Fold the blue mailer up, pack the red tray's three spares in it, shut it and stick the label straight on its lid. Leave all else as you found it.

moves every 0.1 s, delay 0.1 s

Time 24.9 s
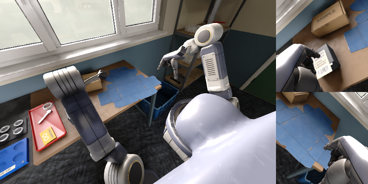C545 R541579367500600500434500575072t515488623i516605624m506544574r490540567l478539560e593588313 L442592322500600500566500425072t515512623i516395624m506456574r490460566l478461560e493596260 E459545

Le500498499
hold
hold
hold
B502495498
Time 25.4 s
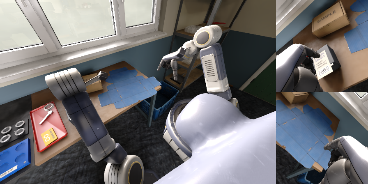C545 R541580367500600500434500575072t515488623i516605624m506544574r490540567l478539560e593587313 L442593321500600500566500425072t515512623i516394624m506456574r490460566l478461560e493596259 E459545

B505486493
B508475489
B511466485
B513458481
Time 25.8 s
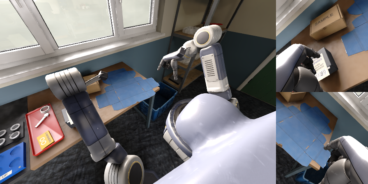C544 R542579367500600500434500575072t515488623i516605624m506544574r490540567l478539560e595588316 L443593322500600500566500425072t515512623i516395624m506456574r490460566l478461560e495596263 E459545

R502500500 B515452478
B516447476
B517444474
B517443474
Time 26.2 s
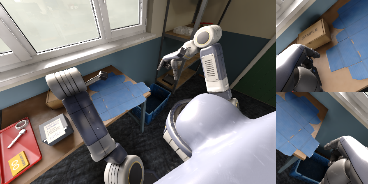C545 R542580367500600500434500575072t515488623i516605624m506544574r490540567l478539560e596588315 L443593322500600500566500425072t515512623i516395624m506456574r490460566l478461560e496596263 E459545

B517444474
L499499498 B517447475
B516451477
B513457481
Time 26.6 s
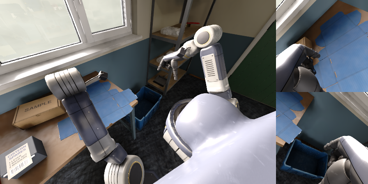C545 R541580366500600500434500575072t515488623i516605624m506544574r490540567l478539560e595587314 L442593321500600500566500425072t515512623i516394624m506456574r490460566l478461560e494596261 E459545

B511465485
B508475488
B505484492
hold
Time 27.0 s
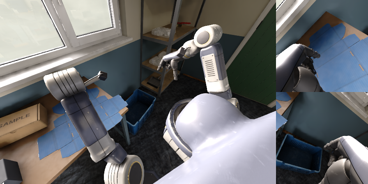C545 R541580366500600500434500575072t515488623i516605624m506544574r490540567l478539560e593587312 L442593321500600500566500425072t515512623i516394624m506456574r490460566l478461560e493596259 E459545

hold
hold
hold
hold
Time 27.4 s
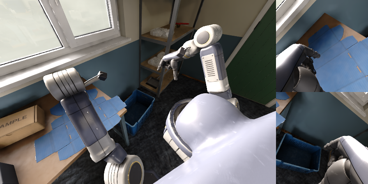C545 R542579367500600500434500575072t515488623i516605624m506544574r490540567l478539560e593587313 L442593322500600500566500425072t515512623i516395624m506456574r490460566l478461560e493596260 E459545

hold
hold
hold
hold
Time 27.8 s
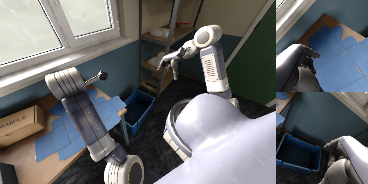C545 R542580367500600500434500575072t515488623i516605624m506544574r490540567l478539560e593587313 L442593322500600500566500425072t515512623i516395624m506456574r490460566l478461560e493596259 E459545

E508501
E530503
E563506
E596509
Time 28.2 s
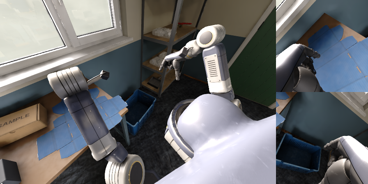C545 R551580364500600500439500579072t515488623i516605624m506544574r490540567l478539560e598587307 L448593326500600500561500421072t515512623i516395624m506456574r490460566l478461560e495596260 E463546

E620512
E630513
E625512
E604510
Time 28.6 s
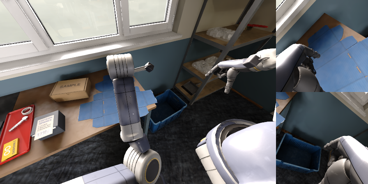C548 R609579325500600500485500599072t515488623i516605624m506544574r490540567l478539560e623586252 L501592341500600500515500401072t515512623i516395624m506456574r490460566l478461560e510595261 E492548

E570507
hold
hold
hold
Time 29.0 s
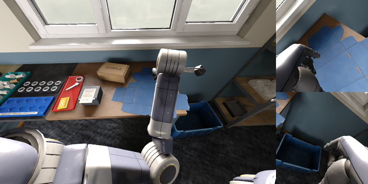C549 R632578290500600500515500599072t515488623i516605624m506544574r490540567l478539560e624586216 L534591337500600500485500401072t515512623i516395624m506456574r490460566l478461560e519594258 E509550

hold
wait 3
L499499500
L501497501501501499500
L504493503502503498500e500500505
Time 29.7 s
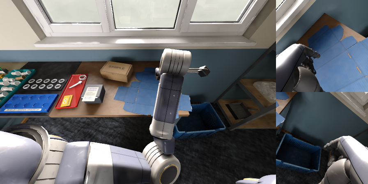C550 R633578289500600500516500599072t515488623i516605624m506544574r490540567l478539560e624586215 L535591337500600500484500401072t515512623i516395624m506456574r490460566l478461560e519594258 E510550

L507489506504505498500e499500510
L510485508505507497500e498500514
L513481510506508496500e498498517
L515477512507510496500e497499520
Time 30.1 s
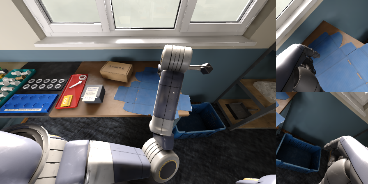C550 R633578289500600500516500599072t515488623i516605624m506544574r490540567l478539560e624586215 L539586340504600506476507403072t515512623i516395624m506456574r490460566l478461560e519594264 E510550

L517474512509512496500e496498523
L518472512510514496500e494498526
L519471511511516497500e492498529
L519471511512517498500e490498531
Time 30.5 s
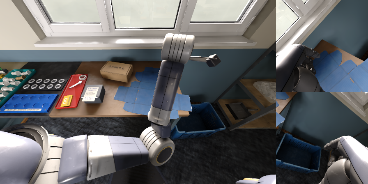C550 R633578289500600500516500599072t515488623i516605624m506544574r490540567l478539560e624586215 L548574347511598518459521411072t515512623i516394624m506456574r490460566l478461560e516593275 E510550

L519472509512517499500e487497533
R499499499 L519475507512518500500e484497535
L518480506511519502500e480497536
L515486505510520504500e477496537
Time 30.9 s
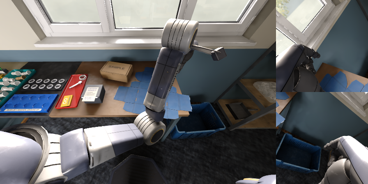C550 R633578289500600500516500599072t515488623i516605624m506544574r490540567l478539560e624586215 L557563351516593532437535430072t515512623i516394624m506456574r490460566l478461560e509591290 E510550

L512493504509520505500e473497536
L510501504508520507500e470496535
L506509504505519508500e467495534
L501517505502518509500e464494532
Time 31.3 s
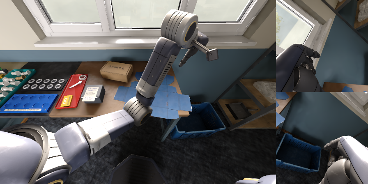C550 R633578289500600500516500599072t515488623i516605624m506544574r490540567l478539560e624586215 L563561354517591538416534457072t515512623i516394624m506456574r490460566l478461560e496589305 E510550

L495524507500517510500e461494530
L489529508498516510500e459494527
L483535509495514509500e458494523
L477537510492512508500e457493520
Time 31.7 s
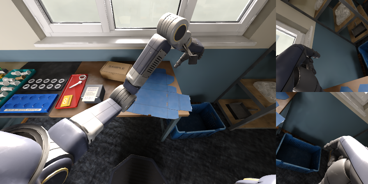C550 R633578289500600500516500599072t515488623i516605624m506544574r490540567l478539560e624586215 L560573357511593534404519479072t515512623i516394624m506456574r490460566l478461560e479586317 E510550

L472539510490509508500e456492517
L468538510489507507500e458492513
L465536510488505505500e460494509
L462535509487503504500e461493507
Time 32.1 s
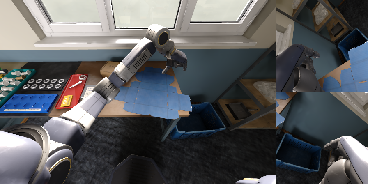C550 R633578289500600500516500599072t515488623i516605624m506544574r490540567l478539560e624586215 L547590361504598518401506489072t515512623i516394624m506456574r490460566l478461560e460583322 E510550

L461532509486501503500e463493504
L462527508487500501500e466492502
L464524507488499500500e469493500
L466521506489497500500e473494499
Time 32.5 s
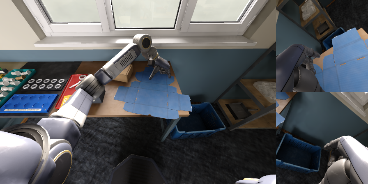C550 R633578288500600500516500599072t515488623i516605624m506544574r490540567l478539560e624586214 L531604364501600499401500490072t515512623i516394624m506456574r490460566l478461560e444580323 E510550

L468518505490497500500e476494498
L471515504491497499500e479494498
L476512503493496499500e482496497
L480509503495497499500e488498498
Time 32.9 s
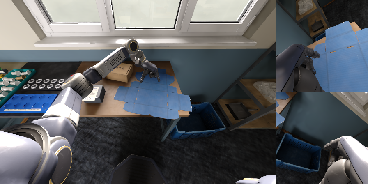C550 R633578288500600500516500599072t515488623i516605624m506544574r490540567l478539560e624586214 L518612366502599485401500485072t515512623i516394624m506456574r490460566l478461560e435578322 E510550

L485506502496498499500e491498498
L490503501497498499500e494498499
L495501500
hold
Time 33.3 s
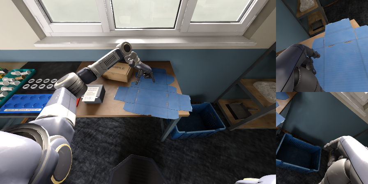C550 R633578288500600500516500599072t515488623i516605624m506544574r490540567l478539560e624586214 L513614367504598480402500482072t515512623i516394624m506456574r490460566l478461560e431577321 E510550

hold
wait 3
L498499498
hold
hold
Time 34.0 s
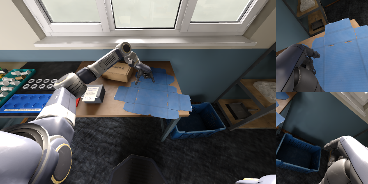C550 R633578288500600500516500599072t515488623i516605624m506544574r490540567l478539560e624586214 L513614366504598480402500482072t515512623i516394624m506456574r490460566l478461560e431577321 E510550

L499499499
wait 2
R499500502500499500500
R498501508500496501500
R496502517501491502500
R493503527501487502500
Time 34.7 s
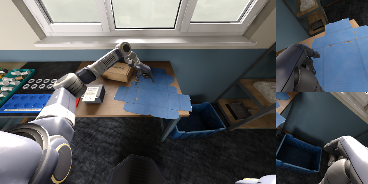C550 R633579293498600500509500600072t515488623i516605624m506544574r490540567l478539560e625586218 L513614366504598480402500482072t515512623i516394624m506456574r490460566l478461560e431577321 E510550

R491505535502483503500e506498526
R487508543503480504500e506497531
R483510550503478504500e505498537
R478513556504476504500e503498543
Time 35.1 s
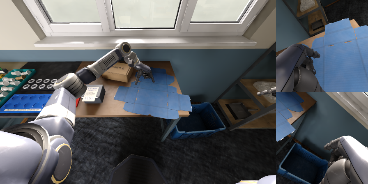C550 R628582308493600502485497599072t515488623i516605624m506544574r490540567l478539560e628585231 L513614366504598480402500482072t515512623i516394624m506456574r490460566l478461560e431578321 E510550

R473515560505475504500e500498547
R467518562506475504500e496499550
R461520562506476504500e492498551
R457523560506477504500e488497551
